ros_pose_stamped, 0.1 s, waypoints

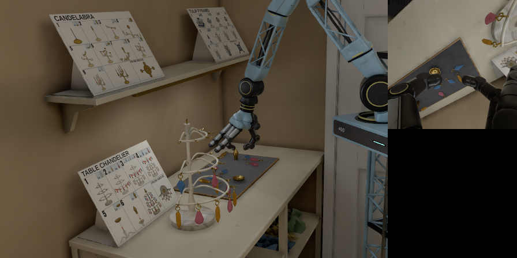R 468 -360 207, 17 -13 -98, 98 12 15, 40, tips 0 -33 158, 30 125 157, 0 30 161, -30 122 159. Base. Camera 1190 1319 788, -29 -92 -26, -95 31 -5
pose: {position: {x: 0.4685, y: -0.3602, z: 0.2067}, orientation: {x: 0.663, y: 0.740, z: 0.008, w: 0.107}}
gripper: {position: 0.0402}
thumb: {thumb_x: 0.0000, thumb_y: -0.0332, thumb_z: 0.1579}
index: {index_x: 0.0303, index_y: 0.1249, index_z: 0.1568}
middle: {middle_x: 0.0000, middle_y: 0.0302, middle_z: 0.1605}
ring: {ring_x: -0.0303, ring_y: 0.1224, ring_z: 0.1591}
base: {forward: 0.0000, left: 0.0000, turn_left: 0.000}

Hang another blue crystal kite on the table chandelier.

pose: {position: {x: 0.4692, y: -0.3763, z: 0.1960}, orientation: {x: 0.624, y: 0.774, z: 0.013, w: 0.109}}
gripper: {position: 0.0404}
thumb: {thumb_x: 0.0000, thumb_y: -0.0331, thumb_z: 0.1579}
index: {index_x: 0.0303, index_y: 0.1245, index_z: 0.1574}
middle: {middle_x: 0.0000, middle_y: 0.0303, middle_z: 0.1605}
ring: {ring_x: -0.0303, ring_y: 0.1259, ring_z: 0.1557}
base: {forward: 0.0003, left: 0.0000, turn_left: -0.001}
